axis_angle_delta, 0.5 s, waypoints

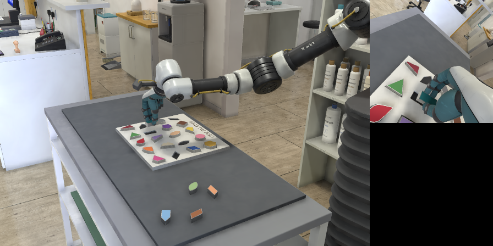R 395 -702 875, 0 0 -100, -20 -98 0, 14, tips 15 31 124, 24 60 125, 7 61 125, -10 43 56, -22 42 51. Base. Camera 1160 301 1426, -62 -67 -41, -74 68 0

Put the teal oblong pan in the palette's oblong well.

position: -0.2 -1.0 -1.5; rotation: -0.15 0.14 -0.98 2.7; gripper: 0.0; thumb: 0.1 1.4 -0.4; index: -0.1 -0.7 -0.2; middle: -0.1 -0.6 -0.2; ring: 0.0 0.0 0.0; little: 0.0 0.0 0.0
base: 0.0 0.0 0.0
